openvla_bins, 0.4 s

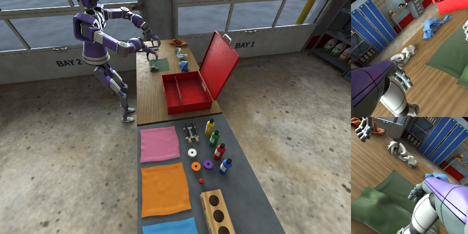R -252 -629 1591, 3 64 77, 98 -18 12, 72, tips 15 3 124, 21 90 125, 4 90 125, -12 89 122. L -230 -835 1724, 2 64 77, -99 -12 12, 40, tips 15 -19 124, 21 -74 125, 3 -74 125, -12 -75 121. Base. Camera 1734, -2 -64 -76

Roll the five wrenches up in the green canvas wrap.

127 140 131 128 132 133 255 128 119 128 128 137 128 128 138 128 128 138 128 128 128 128 128 128 128 107 128 128 128 128 128 128 128 128 128 128 128 128 128 128 128
